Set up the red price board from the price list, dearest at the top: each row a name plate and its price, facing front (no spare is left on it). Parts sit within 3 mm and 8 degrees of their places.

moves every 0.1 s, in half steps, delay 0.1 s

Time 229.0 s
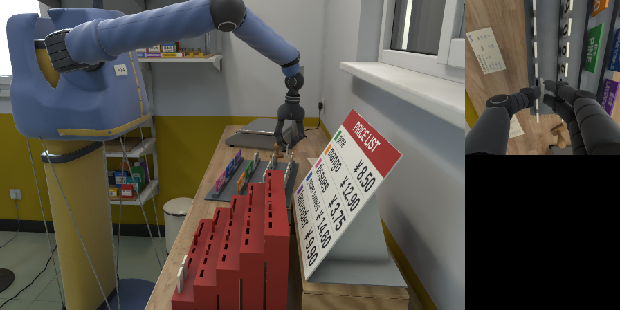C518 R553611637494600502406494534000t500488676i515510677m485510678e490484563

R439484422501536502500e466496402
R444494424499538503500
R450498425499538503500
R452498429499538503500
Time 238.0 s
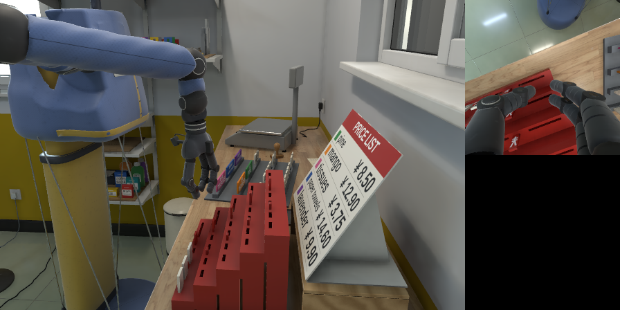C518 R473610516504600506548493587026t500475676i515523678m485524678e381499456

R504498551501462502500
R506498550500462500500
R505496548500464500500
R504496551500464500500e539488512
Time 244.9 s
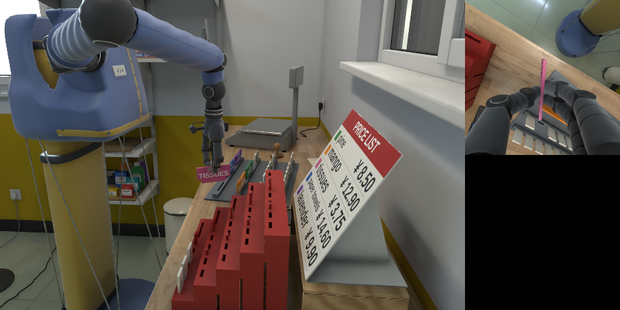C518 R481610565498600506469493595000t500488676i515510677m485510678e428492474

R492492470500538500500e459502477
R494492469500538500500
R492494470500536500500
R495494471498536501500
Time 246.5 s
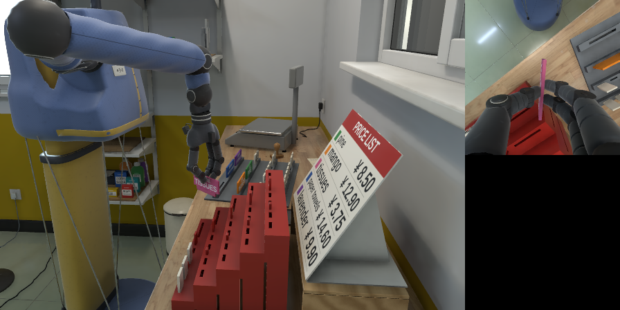C518 R476609536505600505574493567000t500488676i515510677m485510678e398498460

R493502467497536499500
R494504466500538500500
R493506465500538500500
R492508463500538500500
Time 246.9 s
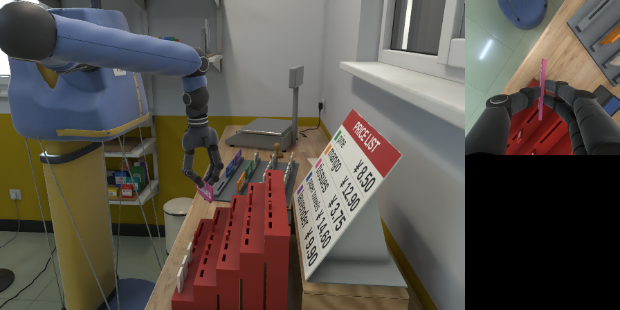C518 R475610529506600503590493544000t500488676i515510677m485510678e391499458

R495508464500536500500
R494510462498536501500
R494512462497538499500e470506492
R496514461499536498500
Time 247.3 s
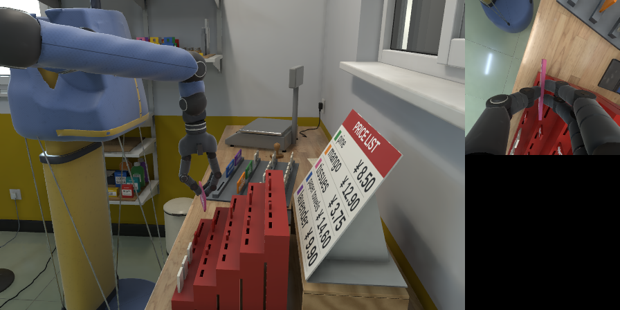C518 R473613520506600502598494517000t500488676i515510677m485510678e385502456

R496516461500530500500
R493520465500522500500
R494524466499514498500
R496524477
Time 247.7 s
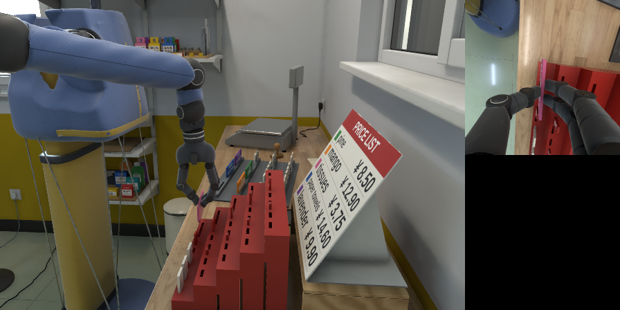C518 R473618510507600500600493493000t500488676i515510677m485510678e379505455

R497520490
R500512500
R499506503
hold
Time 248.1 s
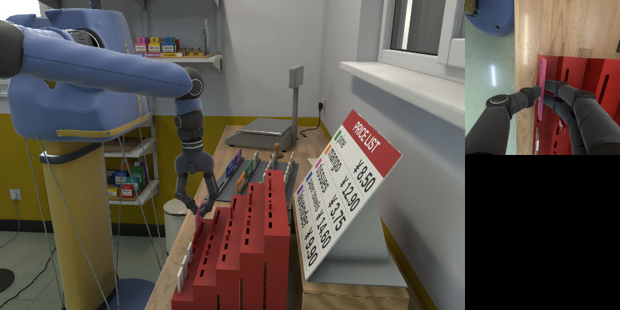C518 R472622507507600500599493492000t500488676i515510677m485510678e378506455

hold
hold
R499498503
R500502500
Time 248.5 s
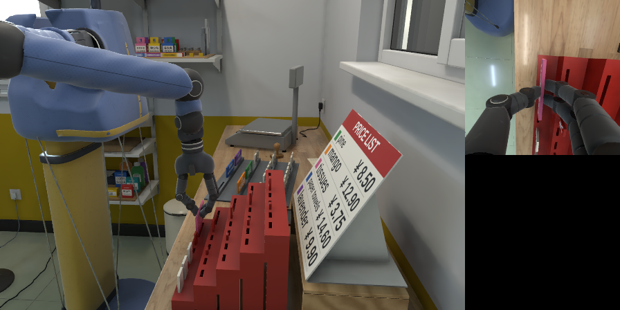C518 R472623507507600500599493492000t500488676i515510677m485510678e378506455

R500506500
R499508503
R499508503
R499508503
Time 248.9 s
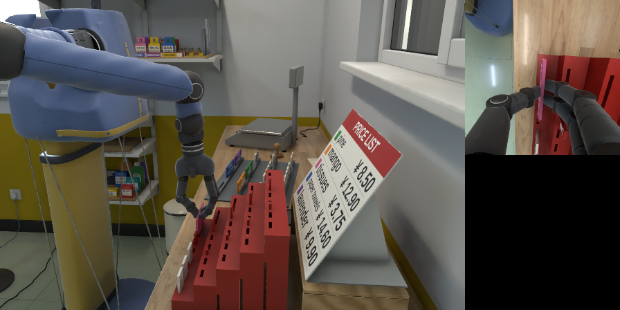C518 R472625507507600500599493492000t500488676i515510677m485510678e379507455

R499506503
R498506504
R498508504
R499508503
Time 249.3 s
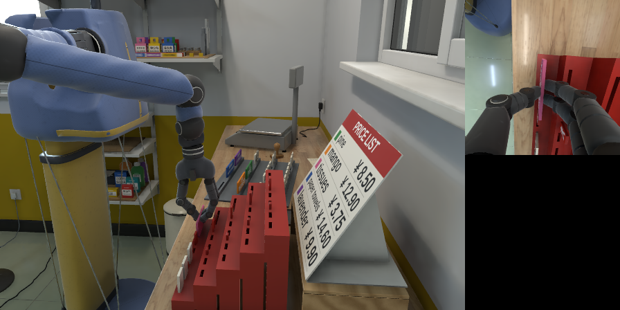C518 R473627507507600500599493492000t500488676i515510677m485509678e379508455

R499506503
R498504504
hold
R498502501
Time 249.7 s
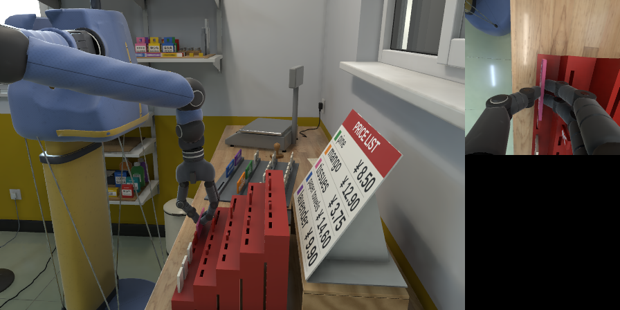C518 R473629507507600500599493492000t500488676i515510677m485509678e380509455

hold
hold
R498500504t500514494i500489496m500489496
R498498504t500501500i500499500m500499500
Rt500499500i500501500m500501500e497494499
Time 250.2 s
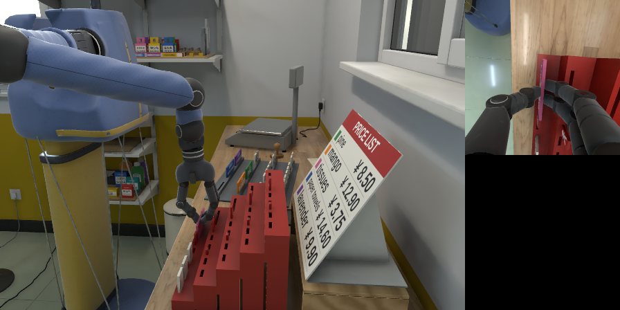C518 R473629507507600500599493492000t500488676i515510678m485510678e380509455

R498496501t500498500i500502500m500502500
R499488503t500497499i500503499m500503499
R498480504t500493500i500508500m500509500
R500464507500498500500t500489500i500511500m500511500
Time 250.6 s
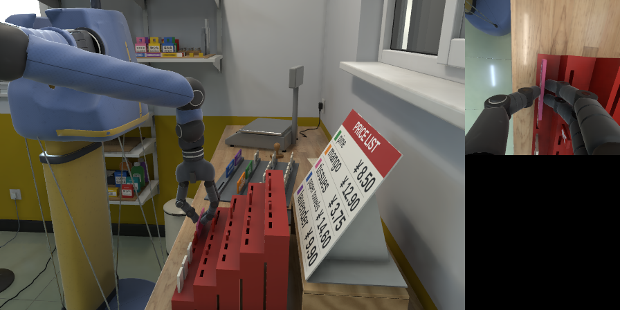C518 R473628507507600500599493492005t500485676i515513678m485512678e380507455

R504452514500494500500t500492500
R515454530500484500500t500496500
R525462548499474503500
R530468556499466503500
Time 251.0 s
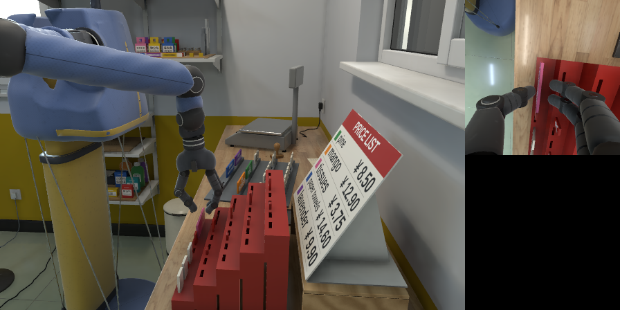C518 R474620510508600500600492498025t500475676i515523678m485523678e381505455

R532472560500462500500e552478514
R528476556500462500500
R527476554500462500500
R526480552500462500500
